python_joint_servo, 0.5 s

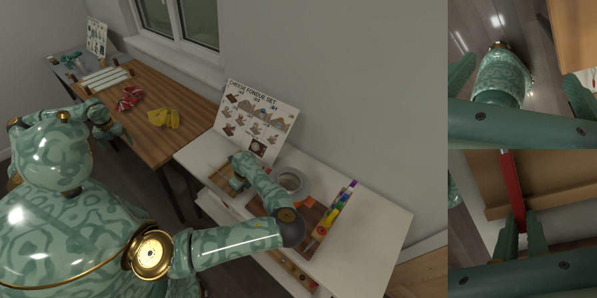R joints 115 59 -115 109 116 -84 2, 496 -295 31, 2 6 -100, 94 -33 0, 12. L joints 110 70 -86 126 -122 119 -122, 417 297 138, -1 -1 -100, 65 -76 0, 110. Torso joints 218. Base. Camera 59 -458 824, 59 31 -75, 43 -90 -4
right.servo_j([2.007, 1.030, -2.003, 1.904, 2.026, -1.463, 0.032])
right.gripper.move(0.012)
left.servo_j([1.914, 1.214, -1.505, 2.206, -2.132, 2.069, -2.133])
left.gripper.move(0.110)
torso.move(0.218)
base.move(0.000, 0.000, 0.000)

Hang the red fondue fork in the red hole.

right.servo_j([2.288, 1.198, -1.896, 2.075, 2.175, -1.770, -0.026])
right.gripper.move(0.000)
